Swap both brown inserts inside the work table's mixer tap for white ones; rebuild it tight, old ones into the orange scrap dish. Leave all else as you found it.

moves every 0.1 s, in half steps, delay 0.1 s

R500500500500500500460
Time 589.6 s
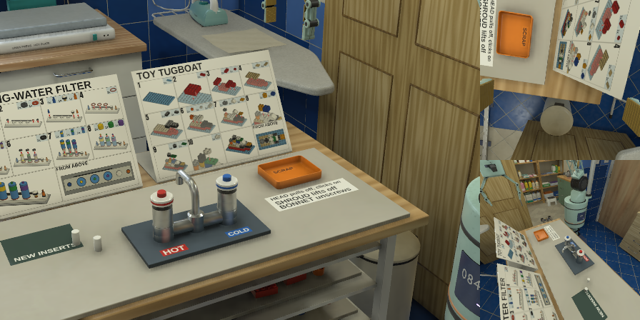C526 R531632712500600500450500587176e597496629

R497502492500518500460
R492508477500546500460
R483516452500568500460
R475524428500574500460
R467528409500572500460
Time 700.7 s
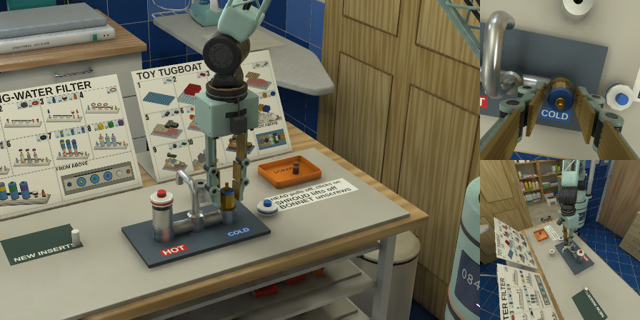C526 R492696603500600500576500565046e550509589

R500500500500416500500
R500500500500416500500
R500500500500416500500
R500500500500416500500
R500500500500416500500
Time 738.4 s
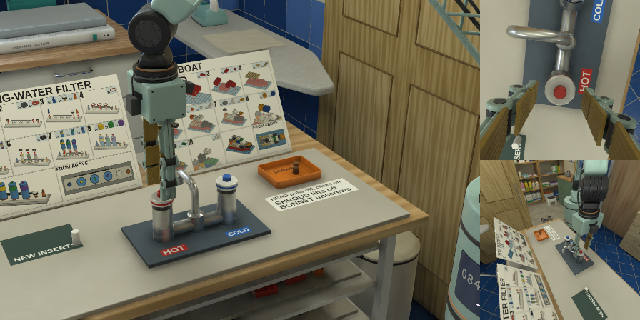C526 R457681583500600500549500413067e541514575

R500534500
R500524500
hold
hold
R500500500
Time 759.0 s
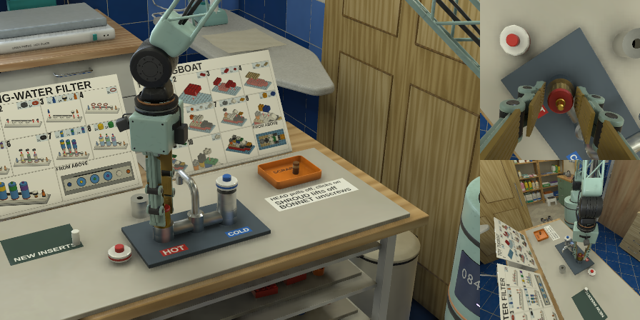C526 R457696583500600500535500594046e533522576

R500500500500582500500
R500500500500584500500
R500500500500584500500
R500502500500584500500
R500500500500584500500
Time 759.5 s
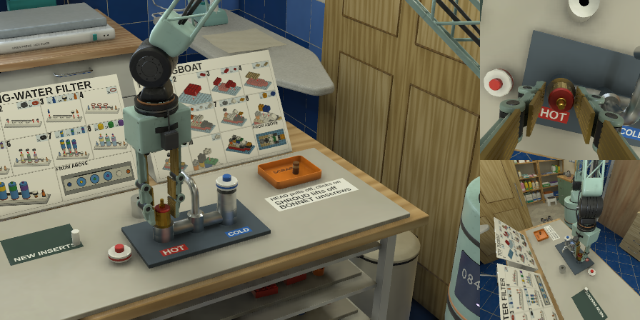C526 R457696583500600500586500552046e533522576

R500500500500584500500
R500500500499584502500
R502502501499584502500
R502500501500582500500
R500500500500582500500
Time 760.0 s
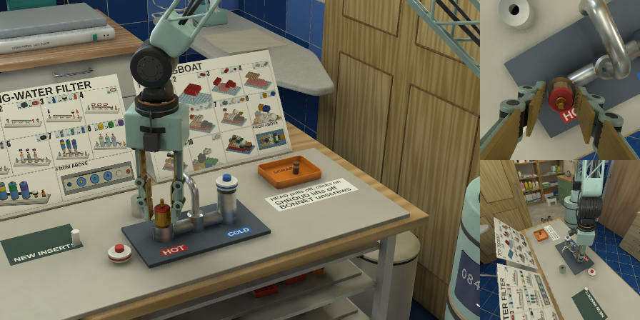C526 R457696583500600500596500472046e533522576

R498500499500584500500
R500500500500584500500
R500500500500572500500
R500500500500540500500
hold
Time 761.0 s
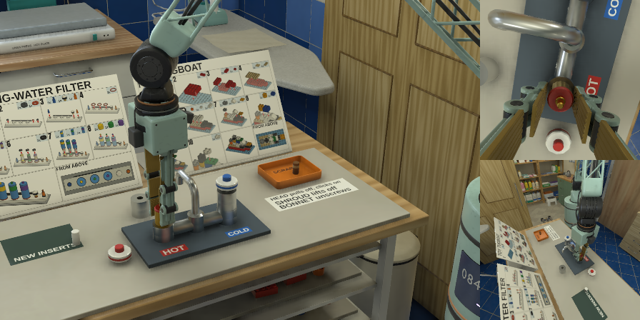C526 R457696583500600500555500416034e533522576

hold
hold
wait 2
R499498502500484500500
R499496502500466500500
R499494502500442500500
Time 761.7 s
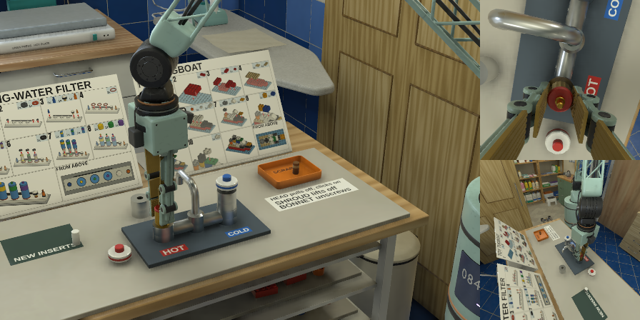C526 R457696583500600500560500420033e533522576

R500494500500424500500
R499494502500414500500
R499494502500414500500
R499494502500414500500
R497494501500414500500
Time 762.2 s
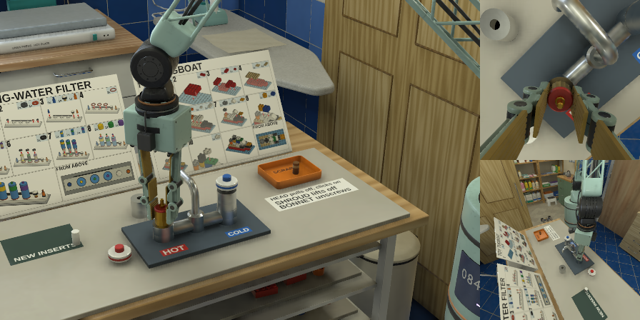C526 R457696583500600500597500476033e534522576

R497494501500412500500
R497494501500414500500
R497494501500414500500
R497494503500414500500
R497494503500414500500
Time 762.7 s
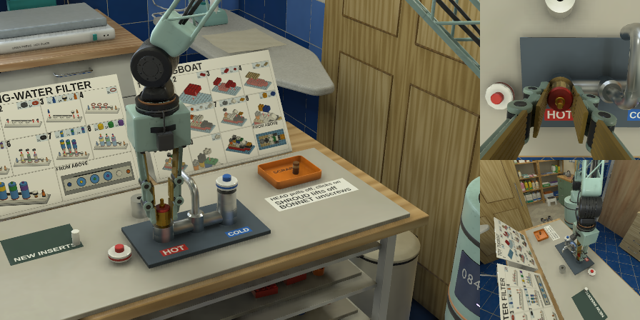C526 R458696583500600500586500550033e533522576

R497494501502414501500
R497494501501412503500
R496494500501412503500
R496494500500414500500
R496494500499414502500
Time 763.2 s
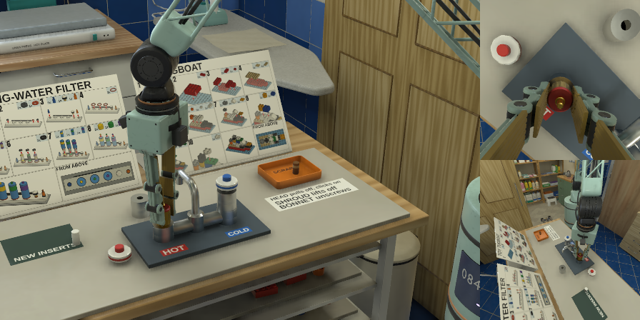C526 R458696583501600500527500596033e533522576

R496494500499414502500
R496494500499412502500
R496494500499414502500
R496494499499414502500
R496494499499414502500
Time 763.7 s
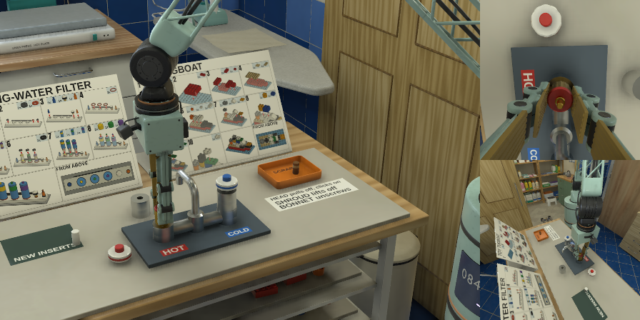C526 R458696583501600500453500588033e533522576

R496494499499412502500
R496494499499414502500
R496494499499414502500
R496494499500414500500
R496494499500412500500
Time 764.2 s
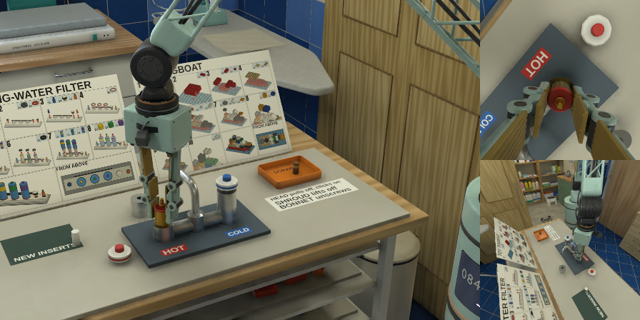C526 R457696584500600500405500531033e533522576

R496494499499412502500
R496494499498414499500
R499494497500414500500
R499494497500414500500
R499494497500412500500
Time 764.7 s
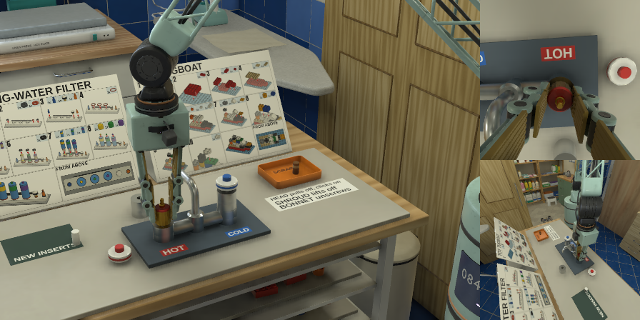C526 R457696584500600500410500456033e534522576

R499494497498414499500
R499496497500414500500
R499496497500420500500
R499496497500448500500
R500496500500478500500
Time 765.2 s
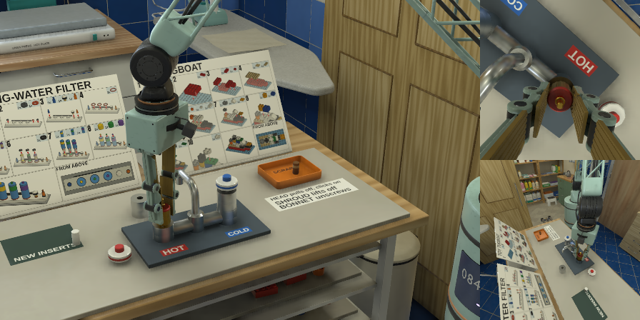C526 R457696583500600500463500407033e534522576

hold
hold
R501496498500502500512
hold
hold
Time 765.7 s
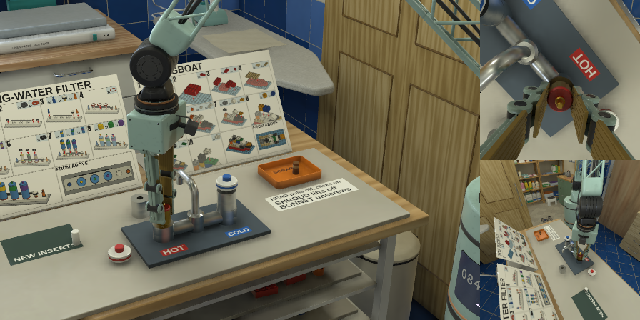C526 R457696583500600500467500406035e534522576

R500498500
R499500502500506500500
R500500500500532500500
R500500500500564500500
R500502500500582500500
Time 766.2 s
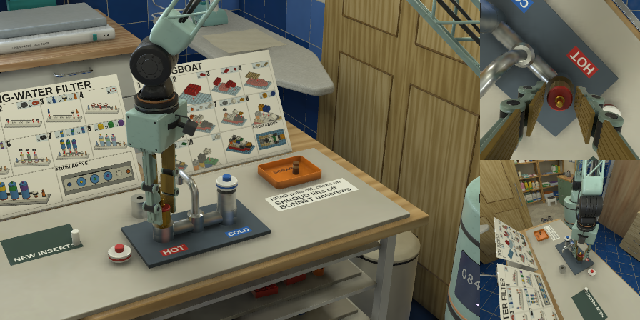C526 R457695583500600500453500412045e534521576

R500502500500584500500
R500500500500584500500
R500500500500584500500
R500500500500584500500
R500502500500582500500
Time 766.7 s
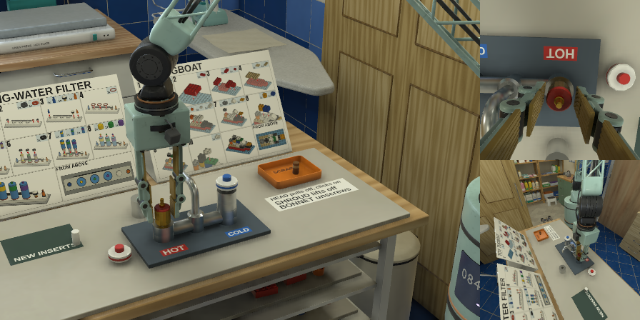C526 R457695583500600500403500475045e534522576

R500500500500584500500
R500500500500584500500
R500500500500584500500
R500500500500584500500
R500500500500584500500
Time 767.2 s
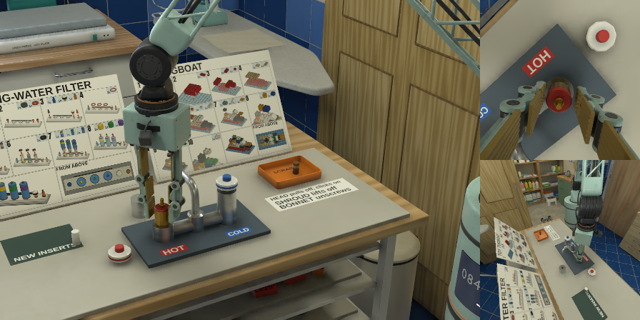C526 R457696583500600500412500548045e534522576

R500500500500582500500
R500500500500582500500
R500500500500584500500
R500500500500584500500
R500500500500584500500
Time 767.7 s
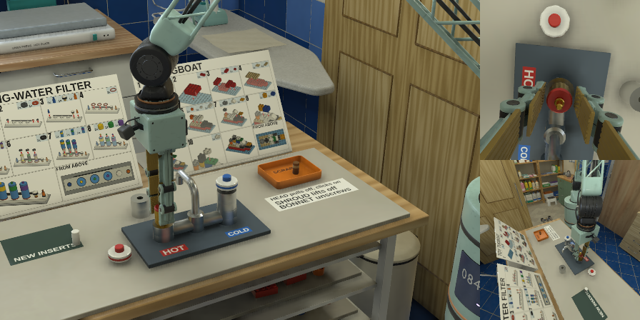C526 R457696583500600500468500595045e534521576

R500500500500584500500
R500500500500584500500
R500500500500584500500
R500500500500584500500
R500500500500584500500
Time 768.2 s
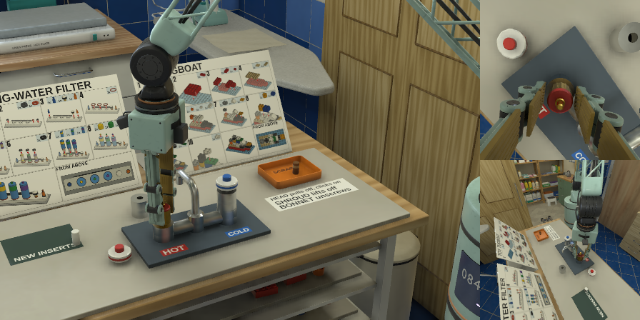C526 R457696583500600500542500591045e534521576

R500500500500582500500
R500502500500582500500
R500502500500584500500
R500500500500584500500
R500498500500584500500
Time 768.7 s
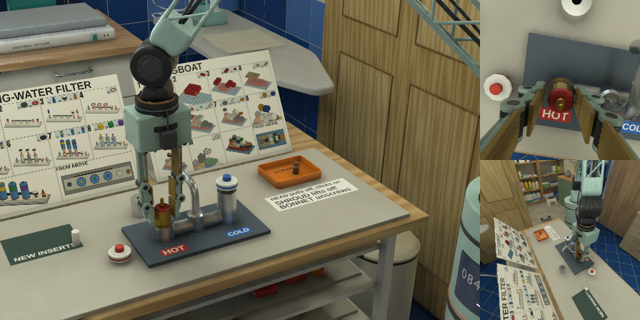C526 R457696583500600500592500538045e534522576

R500500500500584500500
R500502500500584500500
R500502500500584500500
R500500500500582500500
R500500500500582500500
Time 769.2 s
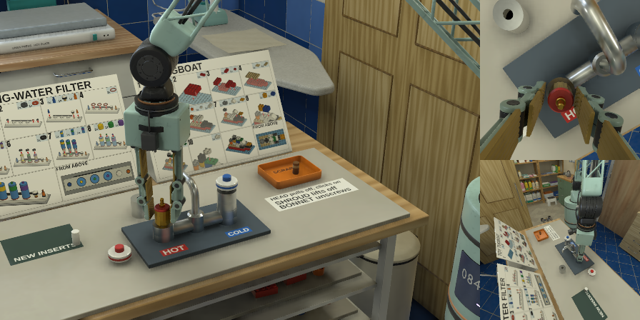C526 R457696583500600500596500472045e534522576

R500500500500584500500
R500500500500584500500
R500500500500572500500
R500500500500540500500
hold
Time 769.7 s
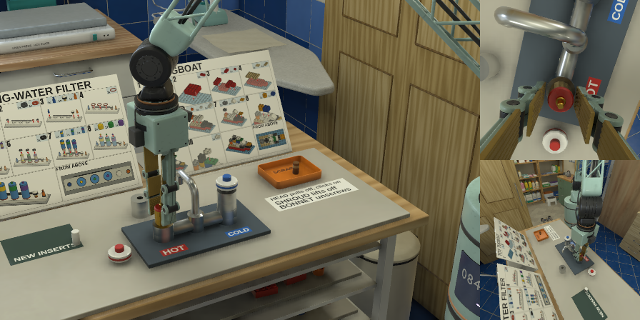C526 R457696583500600500555500416045e533522576

R500500500500500500500
R500500500500500500460
R500500500500500500460
R500500500500500500460
hold
R500500500500500500465
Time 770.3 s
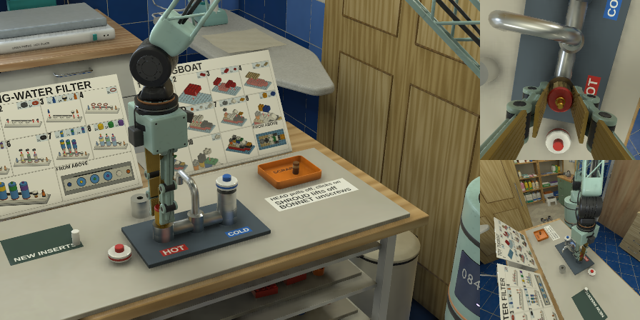C526 R457696583500600500555500416033e533522576

hold
hold
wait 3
R500498500500484500500
R500496500500464500500
R500494500500442500500
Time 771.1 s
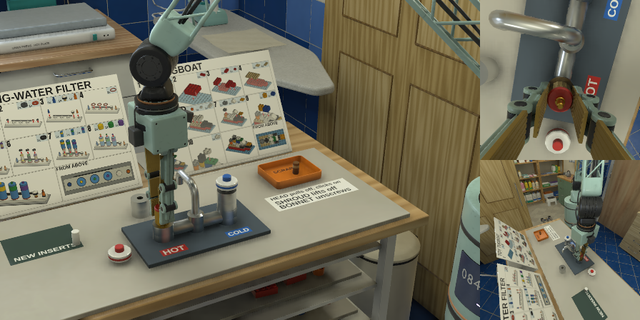C526 R457696583500600500561500420033e534522576

R499494502500426500500
R499494502500416500500
R499494502500414500500
R497494501500414500500
R497494501500414500500
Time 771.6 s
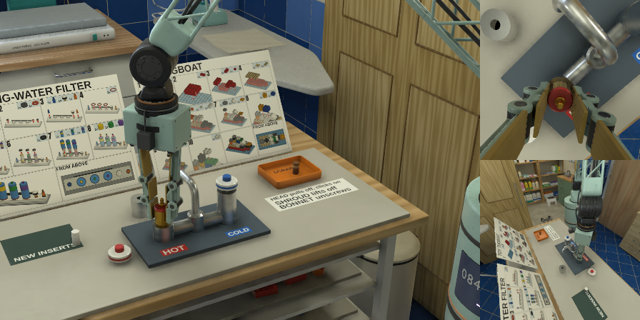C526 R457696583500600500595500469033e534522576

R497494501499414502500
R497494501499414502500
R497494501500414500500
R497494501500414500500
R497494501499416502500
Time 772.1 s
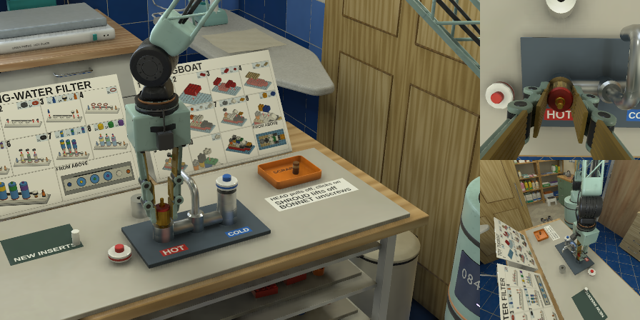C526 R457696583500600500590500544033e534522576

R497494501499416502500
R497494501500414500500
R497494501500414500500
R496494500499414502500
R496494500499414502500
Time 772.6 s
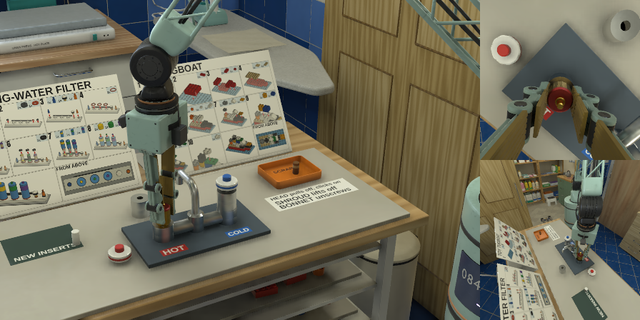C526 R458696583501600500534500594033e534522576

R496494500499414502500
R496494500499414502500
R496494500499414502500
R496494500499414502500
R496494499500414500500
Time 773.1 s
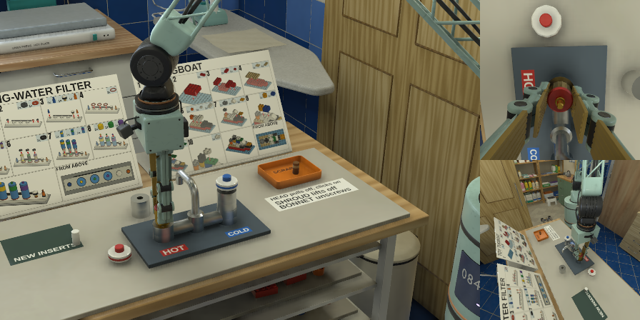C526 R458696583500600500452500588033e534521576

R496494499500414500500
R496494499499414502500
R496494499497414501500
R496494499500414500500
R496494499500414500500
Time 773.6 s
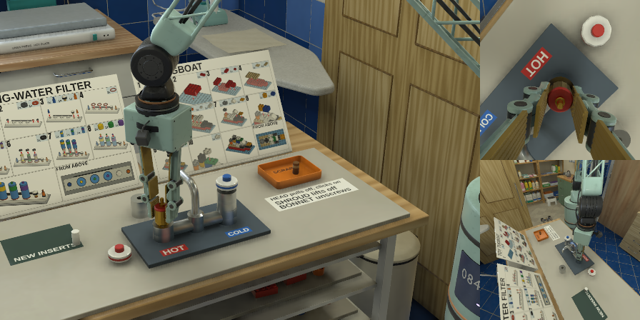C526 R457696583500600500404500530033e534521576

R496494499500416500500
R498494499498414499500
R498494499498414499500
R498494499500414500500
R499496497500414500500
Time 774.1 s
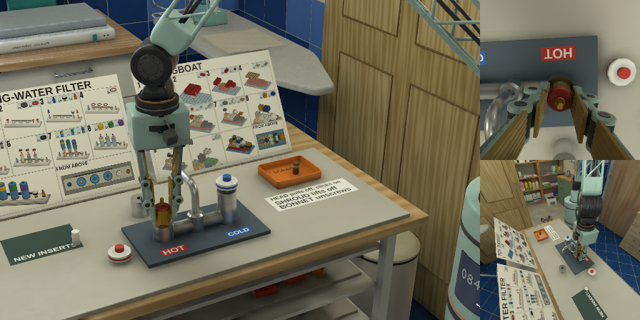C526 R457696583500600500408500462033e534521576

R499496497500414500500
R498496499500414500500
R498496499500420500500
R498496499500450500500
R498496499500480500500
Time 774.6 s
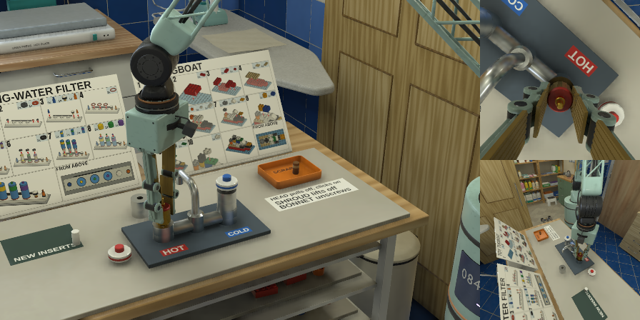C526 R457695583500600500464500407033e534521576

hold
hold
R498496499500502500513
hold
hold
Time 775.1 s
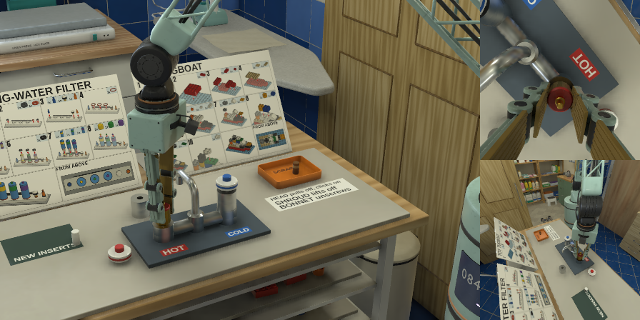C526 R457695583500600500467500406038e534521576

hold
R502500501500506500500
R502500501500534500500
R500500500500564500500
R500502500500580500500
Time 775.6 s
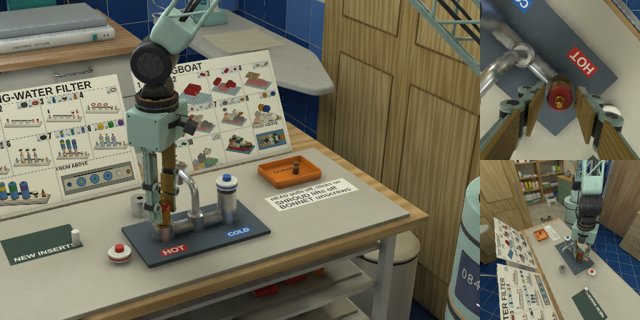C526 R457695583500600500447500415046e534521576

R500502500500584500500
R500500500500584500500
R500500500500584500500
R500500500500584500500
R500500500500584500500
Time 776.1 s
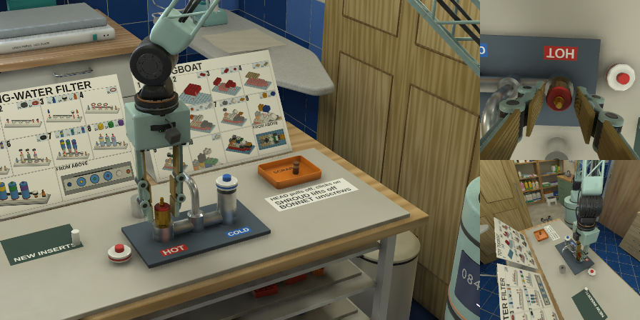C526 R457695583500600500405500467046e534521576

R500500500500584500500
R500500500500584500500
R500500500500584500500
R500500500500584500500
R500500500500584500500
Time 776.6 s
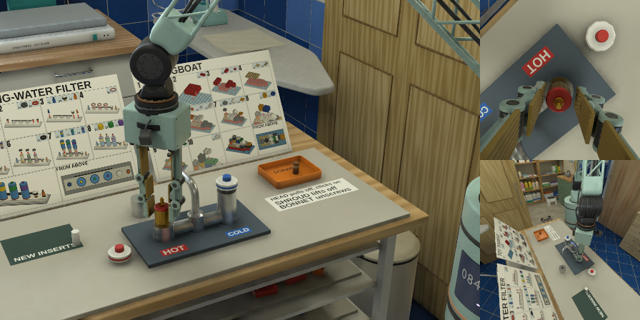C526 R457695583500600500412500548046e534521576

R500500500500582500500
R500500500500582500500
R500500500500584500500
R500500500500584500500
R500500500500584500500
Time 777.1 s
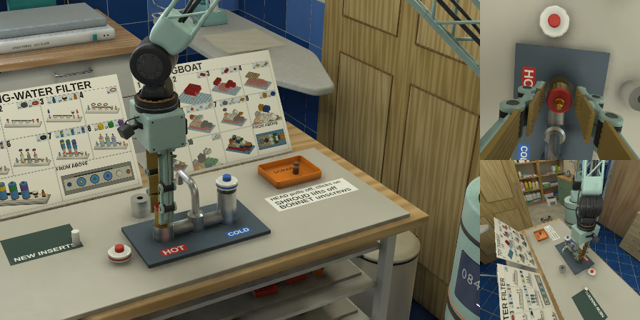C526 R457695583500600500468500595046e534521576

R500502500500584500500
R500502500500584500500
R500500500500584500500
R500500500500584500500
R500500500500582500500
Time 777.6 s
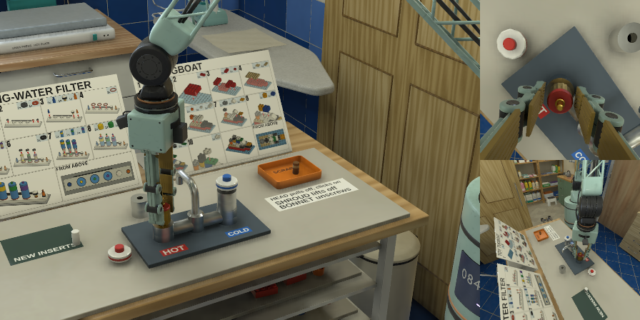C526 R457695583500600500535500594046e534521576

R500500500500582500500
R500500500500584500500
R500500500500584500500
R500502500500584500500
R501500498500584500500
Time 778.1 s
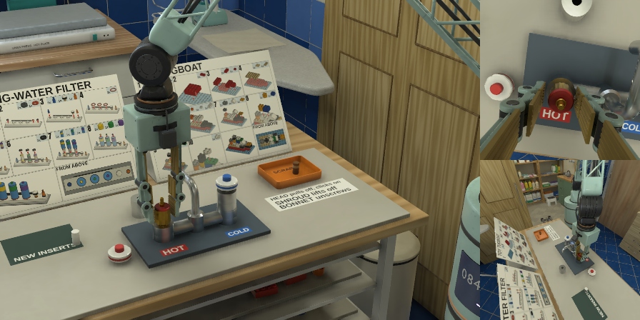C526 R457695583500600500592500538046e534522576

R501500498500584500500
R500500500500584500500
R500500500500584500500
R500500500500584500500
R500500500500584500500
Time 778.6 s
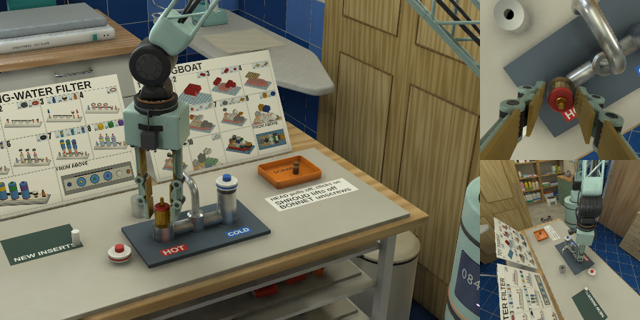C526 R457695583500600500594500465046e534522576

R500500500500584500500
R500500500500582500500
R500500500500570500500
R500500500500540500500
hold
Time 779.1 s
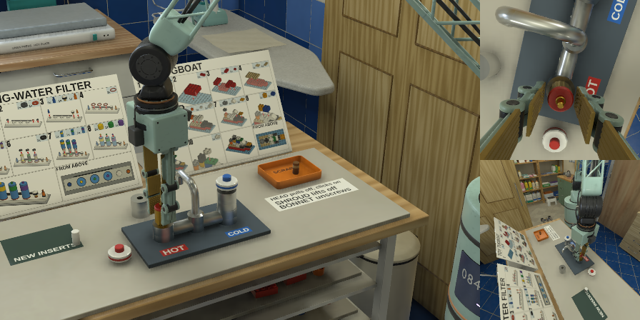C526 R457695583500600500555500417046e534522576

hold
R500500500502500501460
R500500500500500500460
R500500500500500500460
R499500502500500500465
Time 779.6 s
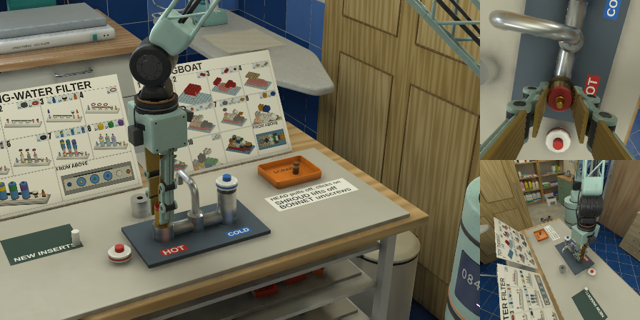C526 R457695583500600500555500416034e534522576

hold
hold
hold
hold
R499498502500484500500
R499496502500466500500
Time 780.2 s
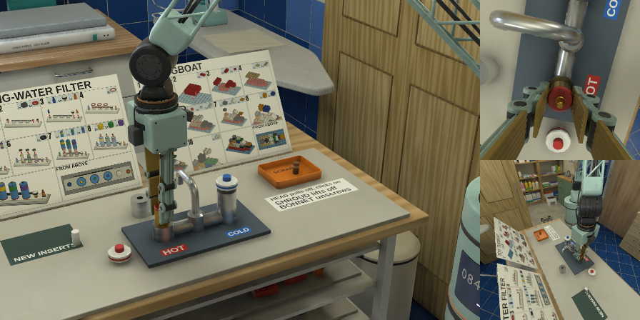C526 R457695583500600500555500417033e534522576

R499496502500444500500
R499496502500428500500
R499496502500418500500
R499496502500416500500
R499496502500416500500
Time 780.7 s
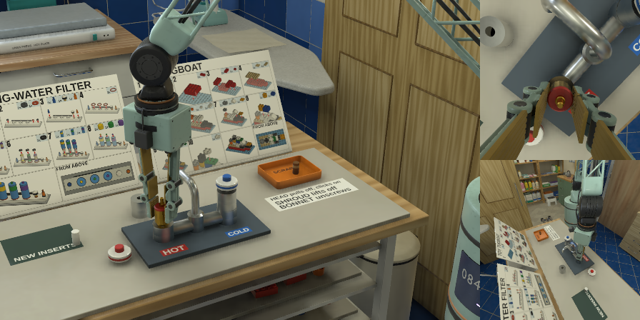C526 R457695583500600500594500466033e534521576

R499496502500418500500
R499496504500418500500
R499496504500418500500
R497496503502416501500
R497496503502416501500
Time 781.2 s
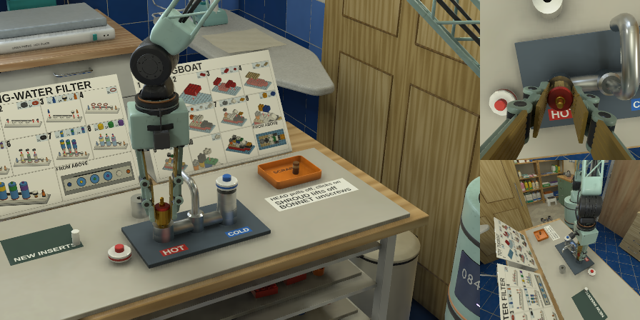C526 R458695583500600499593500538033e534521576

R497496503502416501500
R497496503500418500500
R495496502502418501500
R495496502501418503500
R495496502501416503500
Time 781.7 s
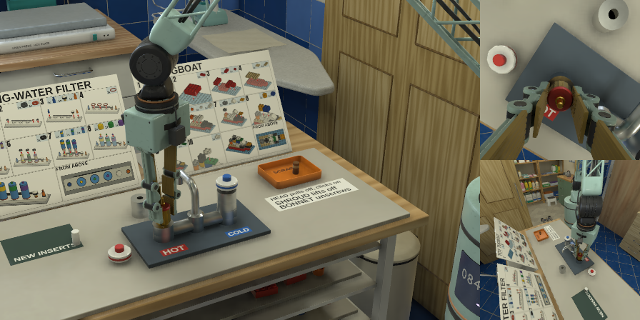C526 R458695583501600500544500590033e534521576

R495496502499416502500
R496496500499416502500
R496496500501418503500
R496496500499418502500
R496496500499422502500
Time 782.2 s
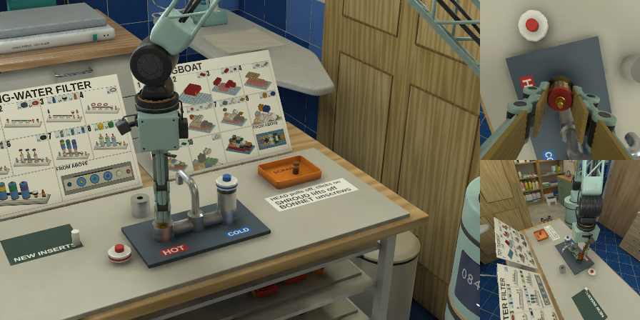C526 R458695583501600500479500598033e534521576

R496498500499450502500
R496498499501480503500
hold
hold
R496488499
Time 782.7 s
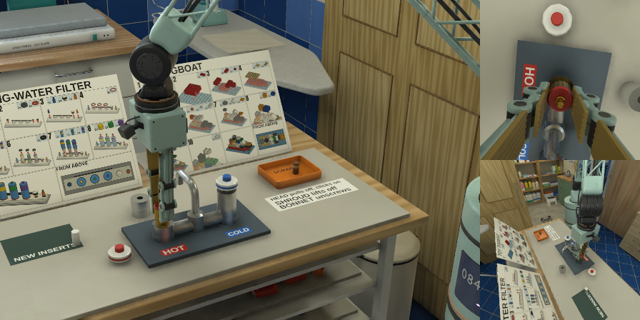C526 R458695583501600501452500588033e534521576

R496474499
R498456499
R495448502
R480454513
R460468525
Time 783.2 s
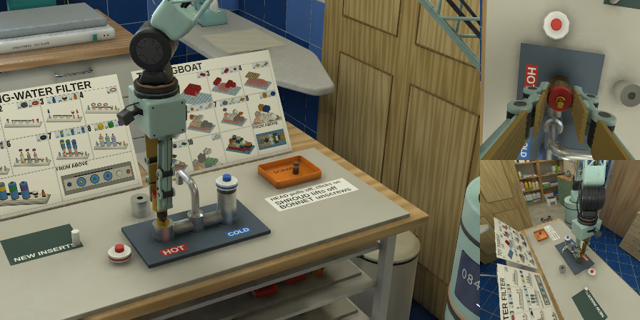C526 R456685584499600501452499588033e539516576

R437498539
R420518548
R412534553
R414542554
R420554550
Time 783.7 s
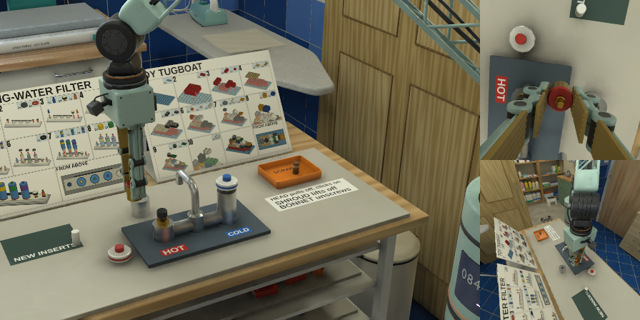C526 R439687594502600500452501587033e530526581

R426562544
R445568534
R464568524
R482558512
R492546503
